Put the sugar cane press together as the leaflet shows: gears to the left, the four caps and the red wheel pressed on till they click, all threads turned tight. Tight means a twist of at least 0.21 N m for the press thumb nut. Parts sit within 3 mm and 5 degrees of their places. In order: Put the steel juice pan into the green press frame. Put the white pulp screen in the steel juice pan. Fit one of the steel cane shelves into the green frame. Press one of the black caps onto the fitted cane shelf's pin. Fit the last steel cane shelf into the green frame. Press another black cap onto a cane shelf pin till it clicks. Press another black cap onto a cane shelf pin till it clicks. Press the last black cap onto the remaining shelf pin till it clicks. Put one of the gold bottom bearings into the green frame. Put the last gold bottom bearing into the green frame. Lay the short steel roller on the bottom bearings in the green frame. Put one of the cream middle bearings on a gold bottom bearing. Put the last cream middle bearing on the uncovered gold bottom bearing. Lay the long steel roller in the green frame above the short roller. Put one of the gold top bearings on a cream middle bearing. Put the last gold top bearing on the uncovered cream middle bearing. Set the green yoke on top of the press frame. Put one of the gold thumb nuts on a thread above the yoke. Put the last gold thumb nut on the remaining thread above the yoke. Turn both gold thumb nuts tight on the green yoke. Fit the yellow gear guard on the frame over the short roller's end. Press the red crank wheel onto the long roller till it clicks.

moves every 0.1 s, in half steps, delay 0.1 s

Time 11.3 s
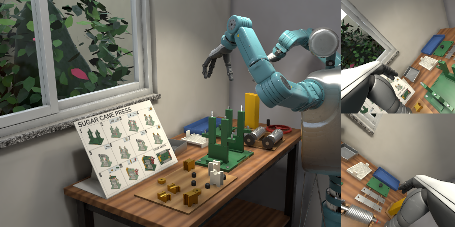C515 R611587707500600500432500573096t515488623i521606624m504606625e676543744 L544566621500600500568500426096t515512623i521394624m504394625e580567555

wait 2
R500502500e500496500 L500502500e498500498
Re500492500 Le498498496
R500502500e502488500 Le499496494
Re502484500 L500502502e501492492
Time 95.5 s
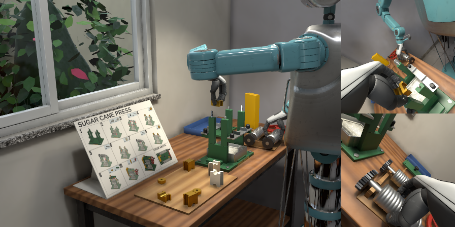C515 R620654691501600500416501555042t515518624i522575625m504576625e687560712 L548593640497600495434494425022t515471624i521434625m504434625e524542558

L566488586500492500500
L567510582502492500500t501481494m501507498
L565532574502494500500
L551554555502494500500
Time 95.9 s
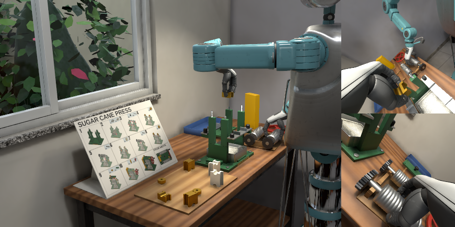C515 R620654691501600500416501555042t515518624i522575625m504576625e687560712 L560591657497600495437494422022t515471624i521435625m504434625e528541573

L535568535502494500500
L518562518e512528517
L506546505e505518507
L500524500
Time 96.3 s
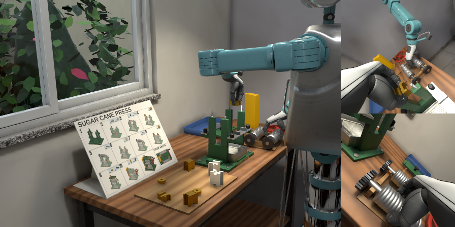C515 R620654691501600500416501555042t515518624i522575625m504576625e687560712 L569604666497600496440495420022t515471624i521435625m504434625e533547582

hold
hold
L500500498t501482495i499511497
hold
L498502498502500500500
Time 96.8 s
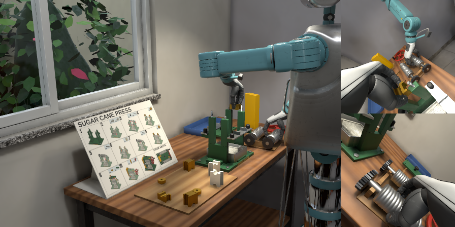C515 R620654691501600500416501555042t515518624i522575625m504576625e687560712 L569607666497600496440495420022t515471624i521434625m504434625e533549582

L498504498
L500506500t501483495i500510497m500507497
L500508500t501484495
L500508500m500506497
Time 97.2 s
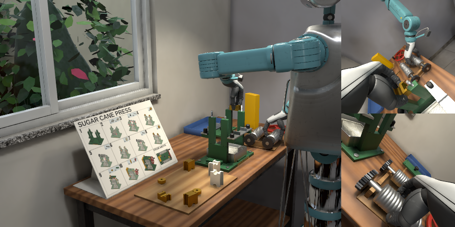C515 R620654691501600500416501555042t515518624i522575625m504576625e687560712 L569608665497600497440496420022t515471624i521434625m504434625e533549581

L500506500t501485496m500506498
L500506500
Lt501483495i500511497m500507498
hold
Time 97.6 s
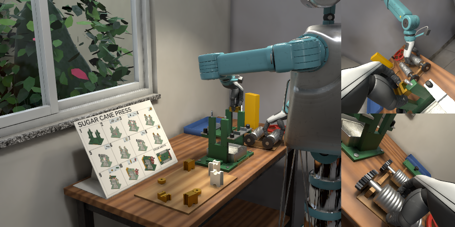C515 R620654691501600500416501555042t515518624i522575625m504576625e687560712 L569610665497600497440496420022t515471624i521434625m504434625e533550581

hold
L500522500
L500546500t501484495i499510497
L500564500
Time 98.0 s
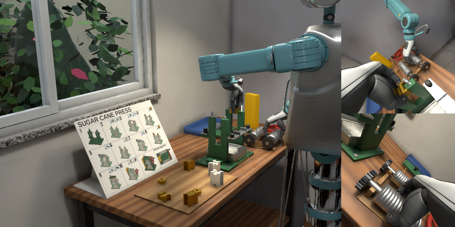C515 R620654691501600500416501555042t515518624i522575625m504576625e687560712 L569613665497600497440496420022t515471624i522435625m504434625e533552581

L500572500t501485496i499509498m500506498
L500574498
L500566500t501489497i500507498m500505498e514532503
L500548500t500496499i500503499m500502499e512520503
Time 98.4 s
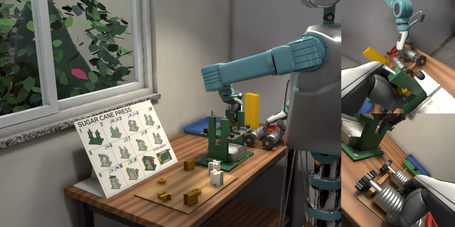C515 R620654691501600500416501555042t515518624i522575625m504576625e687560712 L569628665497600497440495420022t515471624i521434625m504434625e536560582

L500528500t500501500i500500499m500499500
L500510500t500501500i500499500
Lt500501500i500498500m500498500
Lt500502500i500497500m500497500
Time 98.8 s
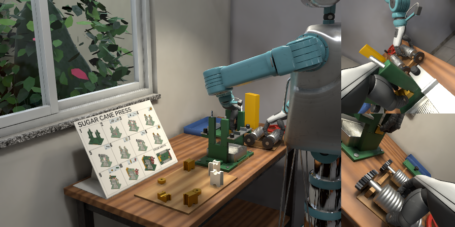C515 R620654691501600500416501555042t515518624i522575625m504576625e687560712 L569633666497600497440496420025t515473624i521433625m504433625e538564583

Lt500506500i500495500m500496500
Lt500505500i500497500
Li500498500
L500498500
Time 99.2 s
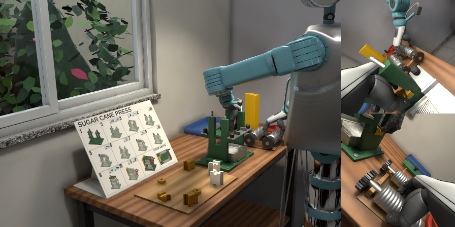C515 R620654691501600500416501555042t515518624i522575625m504576625e687560712 L569633666497600497440495420034t515478625i521429625m504429625e538564583

L500474500
L500442500500498500500
L502414498500488500500
L507400495500478498500e473436487
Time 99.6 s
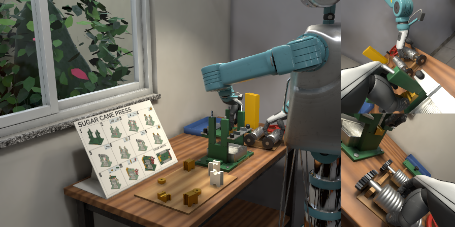C515 R620654691501600500416501555042t515518624i522575625m504576625e687560712 L569625665497600497442495419034t515478624i521428625m504429625e537560582

L509394491500470500500
L513398485500464500500
L516408481500462498500
L514420475500462498500
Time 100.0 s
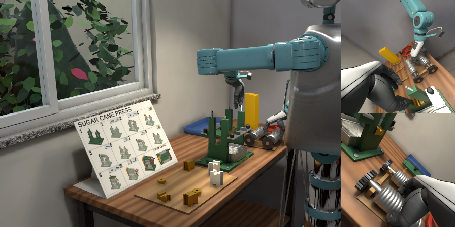C515 R620654691501600500416501555042t515518624i522575625m504576625e687560712 L571603663498600497462496407034t515478624i521428625m504429625e531546579

L511432469498460500500
L505442466498460500500
L499454462500460498500e492462477
L492464459500460498500
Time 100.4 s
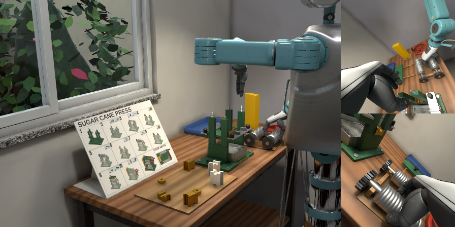C515 R620654691501600500416501555042t515518624i522575625m504576625e687560712 L573588655499600496495496400034t515478624i521428625m504429625e528535573

L486472455498462500500
L480480454498462500500
L474486451500460500500
L469492449498460500500
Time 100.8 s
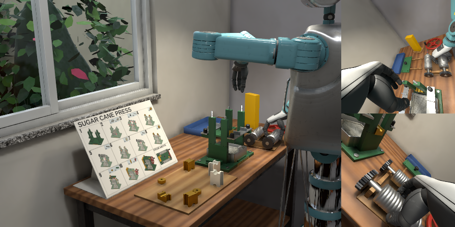C515 R620654691501600500416501555042t515518624i522575625m504576625e687560712 L569583646501600496520496402034t515478624i521428625m504429625e527531568

L463500446498462498500
Rt506543483i498470490 L459506444498462500500
L455510442498462500500e492498453
L451514441500462500500e495500449
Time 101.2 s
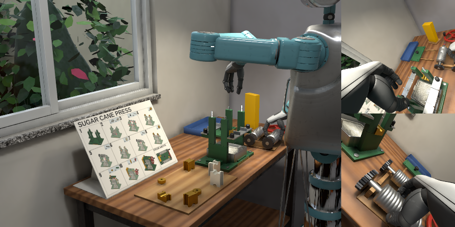C515 R620654691501600500416501555042t515518624i521575625m504576625e687560712 L561583634502600496548496412034t515478624i521428625m504429625e524531559

Rt506544482i500469490 L445518441500462500500e495510443
L441524440498460500500e495514441
L439528440498460500500e498514440
L437530438498462500500
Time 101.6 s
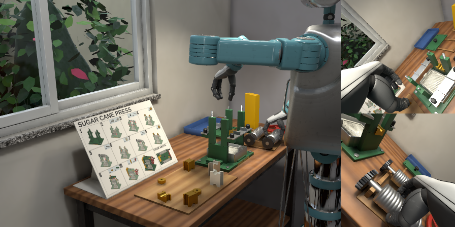C515 R620654691501600500416501554042t516518624i522575625m504576625e687560712 L547588620504600497574495433034t515478624i521428625m504429625e523533543

L435534438500462500500
L433538438500460502500
L431542437498460502500
L431542437498462500500
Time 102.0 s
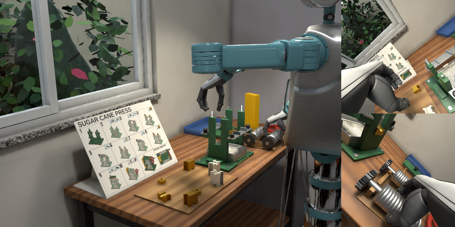C515 R620654691501600500416501554042t516518624i522575625m504576625e687560712 L535595608504600498589495454034t515478624i521428625m504429625e524537532

L433546438500462500500e515514447
L433548438500462500500
L433550440500460500500
L435552440500460502500
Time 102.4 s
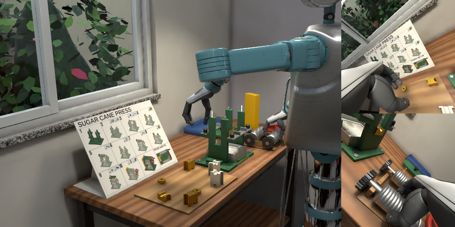C515 R620654691501600500416501554042t516518624i522575625m504576625e687560712 L520605595505600500598495481034t515478624i521428625m504429625e527541521

L437554440500462502500
L439556438500462500500
L443558439500460500500
L447558441500460500500e505514494
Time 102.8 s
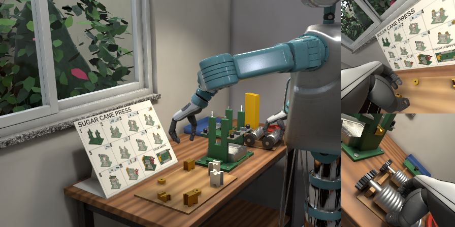C515 R620654691501600500416501554042t516518624i522575625m504576625e687560712 L507617582505600501599494510034t515478624i521428625m504429625e530545514

L451560443498462500500e500510502
L453562443500462502500
L459564442500462502500
L463566442500462500500
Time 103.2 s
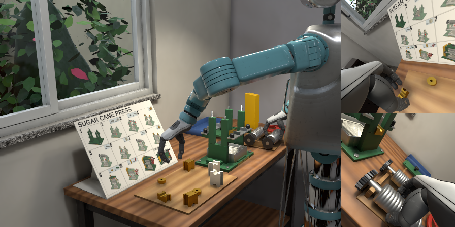C515 R620654691501600500416501554042t516518624i522575625m504576625e687560712 L496631569505600502592495539034t515478624i521428625m504429625e531548514

L469568445500462500500
L475566447500464500500
L482550458500472502500
L487534471500482502500
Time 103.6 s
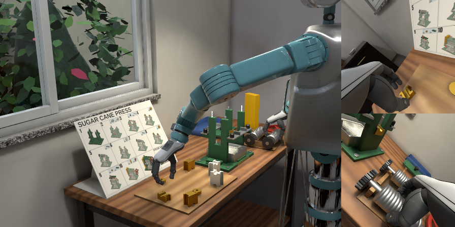C515 R620654691501600500416501554042t516518624i522575625m504576625e687560712 L489646557504600504577494564034t515478624i521428625m504429625e531555516

L493516487
L498506496
hold
hold
L502522500498498500500
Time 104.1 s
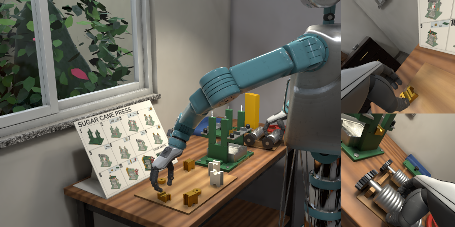C515 R620654691501600500416501554042t516518624i522575625m504576625e687560712 L488648555504600504575495566034t515478624i521428625m504429625e531556516

L502542500t500496500i500502500m500503500e496518524
L502546502t500494500i500504500m500505500e496520526
L500538500t500494500m500505500e498518520
L500524500t500496500i500504500m500505500
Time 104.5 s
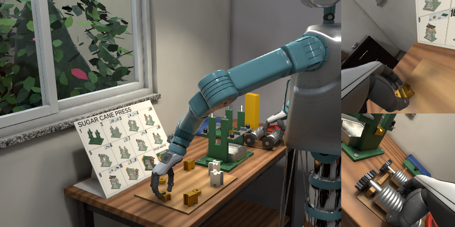C515 R620654691501600500416501554042t516518624i522575625m504576625e687560712 L489656555504600503574495567028t515474624i521431625m504432625e530560521

Li500504500m500499500
Lt502484495i499509498m501505498
Lt504468487i499518493m501511495
L500496500t504465485i499521492m501513495
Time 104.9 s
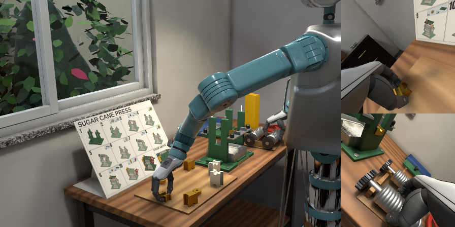C515 R620654691501600500416501554042t516518624i522575625m504576625e687560712 L489658555504600503574495567023t515472624i521434625m504433625e530561522

L500472500500506500500t503469487i499520493m500512496
L502442502500512500500m500513495
L507426509500522500500t503472489i500519494m500512496
L514422519500534500500t502475490i500517494m501510496
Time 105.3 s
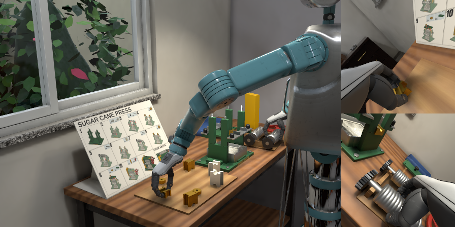C515 R620654691501600500416501554042t516518624i522575625m504576625e687560712 L489652555504600503577495564021t515469624i520434625m504434625e531558518

L522430528500538500500t501478492i500515495
L525440532500538498500t501481494i500512496m501508497
L529448537500538498500t501483495i500511497
L530454541500538500500t501484495m500507498
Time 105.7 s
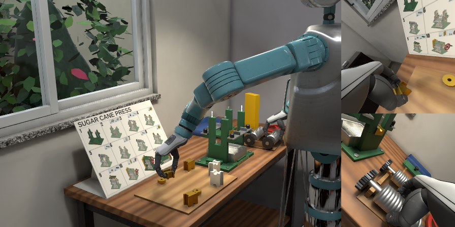C515 R620654691501600500416501554042t516518624i522575625m504576625e687560712 L493637561505600502591495541021t515470624i521434625m504434625e533551510

L532458545500538500500t501484495i500510497e501480492
L532462545500538498500
L534464545500538498500t501483495
L534464547500538500500
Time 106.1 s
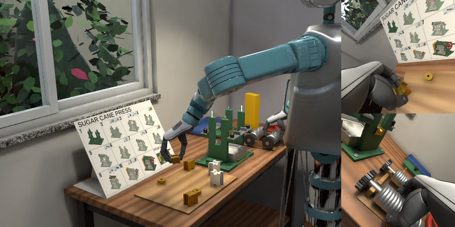C515 R620654691501600500416501554042t516518624i522575625m504576625e687560712 L500628570505600500599495513022t515471624i521434625m504434626e533547508

L534466547500538500500
L534468549500538500500
L532468549502538498500
L532466547502538498500
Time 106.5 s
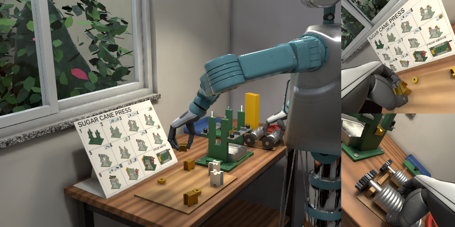C515 R620654691501600500416501554042t516518624i522575625m504576625e687560712 L508621580505600498599495485022t515471624i522434625m504434626e533545508

L532466545500538500500
L532468547500540500500e493488515
L532468547500540500500e490484517
L532468545500538500500
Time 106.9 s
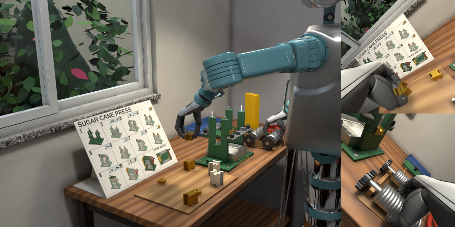C515 R620654691501600500416501554042t516518624i522575625m504576625e687560712 L514613590504600497590495457022t515471624i522434625m504434626e532543510

L530468545500538498500
Rt504545482m500482494 L528466545500538498500
L528466545500538500500
L528466543502538500500
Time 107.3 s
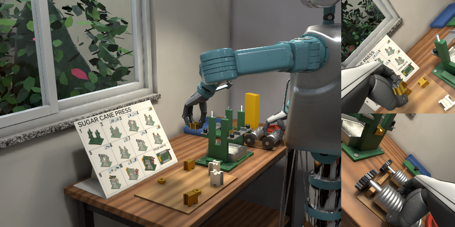C515 R620654691501600500416501554042t516518624i522575625m504576625e687560712 L521607600504600496574494433022t515471624i522434625m504434626e530541514

L528468543502538498500
L528470541500538498500
L526468541500538500500e489476527
L526470541500538500500
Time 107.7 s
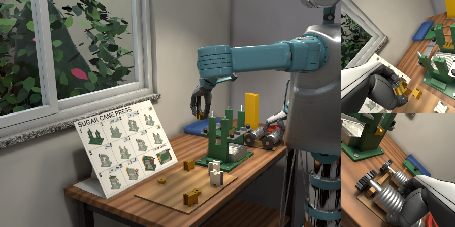C515 R620654691501600500416501555042t515518624i522575625m504576625e687560712 L527600609503600495552495415022t515471624i522434625m504434626e527538519

L526470541500538500500
L527472539500538500500
L527476537500538500500
L525478536500538500500
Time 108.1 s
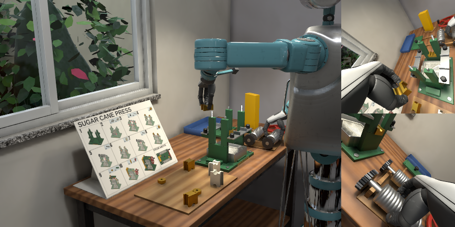C515 R620654691501600500416501555042t515518624i522575625m504576625e687561712 L534593619501600494522494403022t515471624i522434625m504434626e525533528

L525480536500538498500
L525486534500538498500
L525490532502538500500
L523496530502538500500
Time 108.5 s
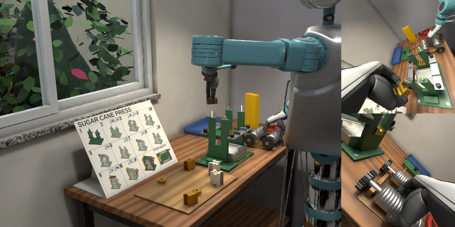C515 R620654691501600500416501555042t515518624i522575625m504576625e687561712 L539590626500600494497494400022t515471624i522434625m504434626e524532534

L522504528500538500500
L520512526500538500500e497510538
L520524522500538500500e498514540
L518536520500538500500e499524536
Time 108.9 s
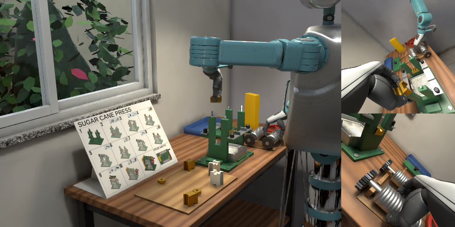C515 R620654691501600500416501555042t515518624i522575625m504576625e687561712 L543590632498600495469495405022t515471624i522434625m504434626e523534542

L513554515500538500500e499536532
L507564509502534500500e501540528
L504556504502522500500
L502540502
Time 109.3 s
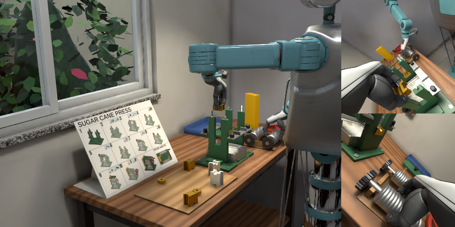C515 R620654691501600500416501555042t515518624i522575625m504576625e687560712 L546601635497600496444495417022t515471624i522434625m504434626e523540549

L500522500500502500500
hold
hold
hold
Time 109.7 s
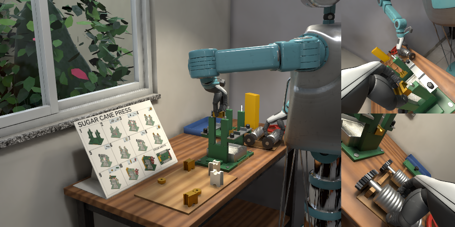C515 R620654691501600500416501555042t515518624i522575625m504576625e687560712 L546607636497600496440495420022t515471624i522434625m504434626e523544550

L500500498500502502500
L500502498502504502500
L498504500
L498506500
L500508500
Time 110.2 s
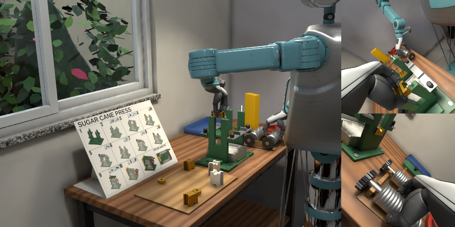C515 R620654691501600500416501555042t515518624i522575625m504576625e687560712 L546607635496600497439495421022t515471624i522434625m504434626e523544550

L502510500
L500508500
hold
hold
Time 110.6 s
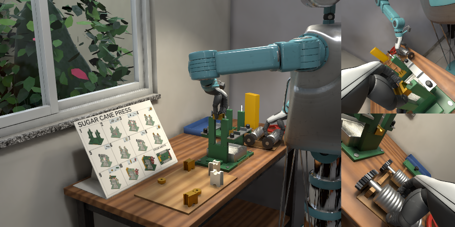C515 R620654691501600500416501555042t515518624i522575625m504576625e687560712 L546609635496600497439495421022t515471624i522434625m504434626e523545550

hold
L500522500
L500546500
L502566500
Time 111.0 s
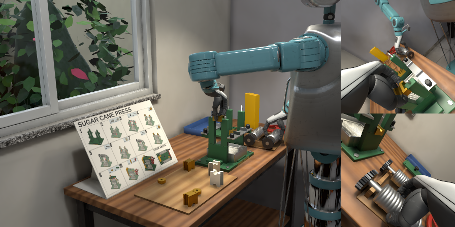C515 R620654691501600500416501555042t515518624i522575625m504576625e687560712 L546613635496600497439495421022t515471624i522434625m504434626e524546550

L502574500e505532509
L500574498
L500566498t502487497i499507498m500506498
L500548500t501496499i500503499m500502499
